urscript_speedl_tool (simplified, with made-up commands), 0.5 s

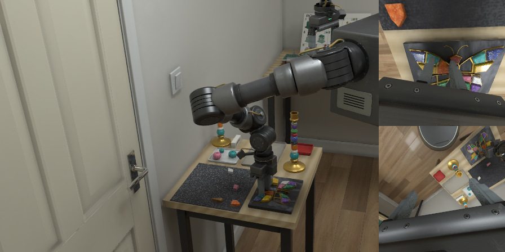R 433 504 1648, 0 100 0, -78 0 -63, 110. L 184 955 1453, 0 100 0, 62 0 78, 30. Camera 989, -4 42 91, 100 9 0

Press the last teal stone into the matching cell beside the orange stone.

right: speedl(in_tool([0.000, 0.000, 0.000, 0.00, 0.00, 0.00]), a=5)
right: rq_move(0)
left: speedl(in_tool([0.001, 0.000, -0.019, 0.00, 0.00, 0.00]), a=5)
left: rq_move(166)
